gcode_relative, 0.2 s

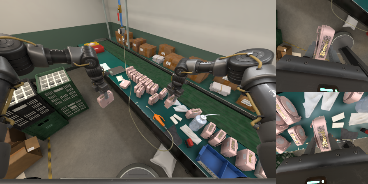R 602 -265 188, 0 -1 -100, -78 -63 0, 41. L 561 236 265, 0 0 -100, -61 -79 0, 41. Base. Head 0 46. Camera 131 0 744, 70 0 -72, 0 -100 0

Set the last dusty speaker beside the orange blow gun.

T1 G91 G1 X0.7 Y-1.0 Z-20.8 A0.0 B0.0 C0.0 S35.3
T2 G91 G1 X0.0 Y0.0 Z0.0 A0.0 B0.0 C0.0 S35.3
